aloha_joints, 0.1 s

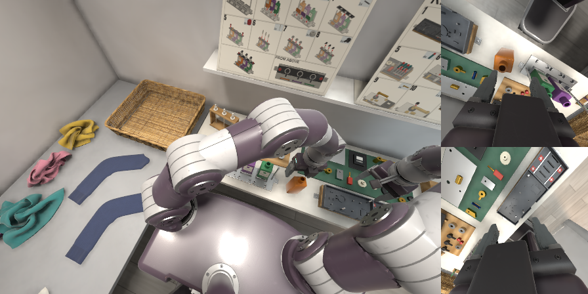R joints 33 22 14 110 1 31 7, 376 -393 215, 5 -2 -100, -65 -76 -2, 74. L joints -49 35 28 72 0 47 -112, 362 -163 172, -1 2 -100, -32 95 2, 72. Torso joints 764. Base. Camera 5 21 824, 47 19 -86, 36 -93 0
[-0.863, 0.602, 0.489, 1.251, -0.003, 0.815, -1.953, 0.76, 0.576, 0.377, 0.248, 1.917, 0.018, 0.541, 0.118, 0.78, 0.764, 0.000, 0.000, 0.000]

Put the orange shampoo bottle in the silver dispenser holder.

[-0.899, 0.684, 0.461, 1.172, 0.002, 0.823, -1.949, 0.76, 0.582, 0.416, 0.229, 1.867, 0.018, 0.629, -0.027, 0.78, 0.764, 0.000, 0.000, 0.000]
